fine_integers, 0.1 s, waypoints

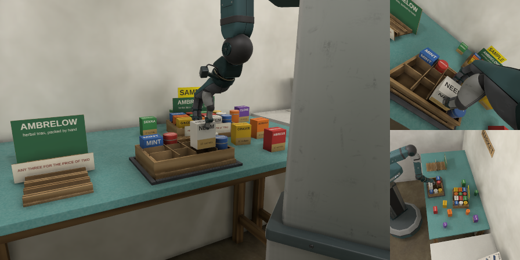R 258 416 136, -9 6 -99, 59 80 -1, 42, tips 15 17 124, 21 73 125, 4 75 125. Base. Camera -478 74 322, 87 43 -25, 44 -90 0
25782,41596,13595,-9503,-28810,-394,4193,1511,1713,12424,2129,7348,12539,421,7465,12496,0,0,0

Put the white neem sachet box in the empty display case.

25804,41632,8095,-9508,-28813,-424,2701,1589,2471,12337,2102,6740,12449,419,7308,12498,0,0,4
